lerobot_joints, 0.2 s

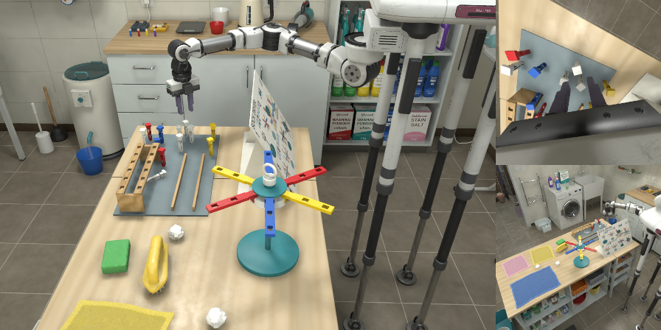R joints 33 97 -91 74 -83 91 87, 855 42 994, 0 0 -100, -73 -68 0, 33. Torso joints 686. Base. Camera 409 1447 1741, 12 -81 -57, -99 -14 -1
{"j1.pos": 33.1, "j2.pos": 97.0, "j3.pos": -91.4, "j4.pos": 73.6, "j5.pos": -82.8, "j6.pos": 90.6, "j7.pos": 87.4, "grip.pos": 30, "t1.pos": 685.8, "forward.pos": 0.0, "left.pos": 0.0, "turn_left.pos": 0.0}

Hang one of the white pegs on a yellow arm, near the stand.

{"j1.pos": 33.3, "j2.pos": 96.0, "j3.pos": -92.3, "j4.pos": 72.9, "j5.pos": -83.8, "j6.pos": 89.3, "j7.pos": 86.6, "grip.pos": 30, "t1.pos": 685.8, "forward.pos": 0.0, "left.pos": 0.1, "turn_left.pos": 0.0}
